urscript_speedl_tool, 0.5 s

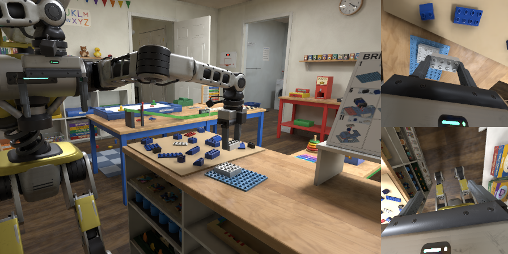R -312 96 579, 0 100 0, -78 0 -63, 110. L 143 252 827, 0 100 1, 67 -1 74, 62. Base. Camera 1144, 0 23 97, 100 -1 0

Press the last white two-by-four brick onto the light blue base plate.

speedl(in_tool([0.000, 0.000, 0.000, 0.00, 0.00, 0.00]), a=5) # right
rq_move(0) # right
speedl(in_tool([-0.129, -0.096, 0.075, 0.00, 0.00, 0.09]), a=5) # left
rq_move(133) # left
set_base([0.000, 0.000, 0.000])
